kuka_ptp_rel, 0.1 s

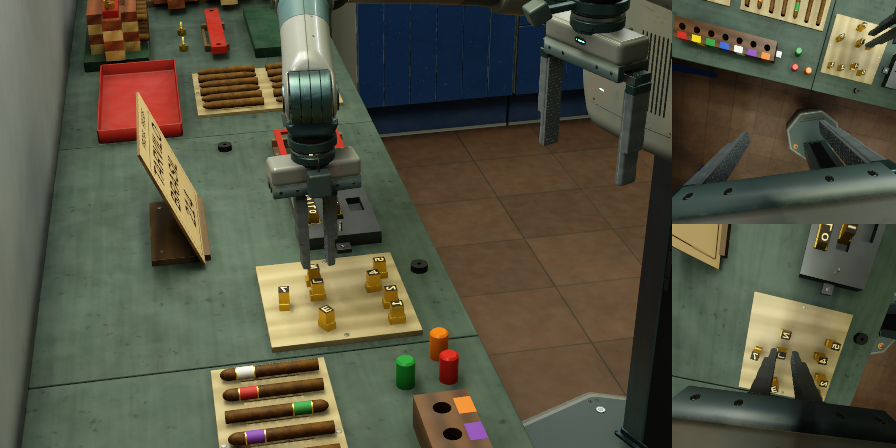R joints 100 21 -109 86 -80 76 170, 660 -88 77, -1 -1 -100, -96 29 0, 26. L joints 120 51 -89 120 119 -101 72, 460 250 325, 0 0 -100, 0 -100 0, 128. Torso joints 703. Base. Camera 1361 1184 921, -44 -76 -48, -86 51 -3

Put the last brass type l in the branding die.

R: PTP_REL {A1 0.38, A2 -0.37, A3 -1.36, A4 -0.25, A5 0.68, A6 -1.15, A7 -0.32}
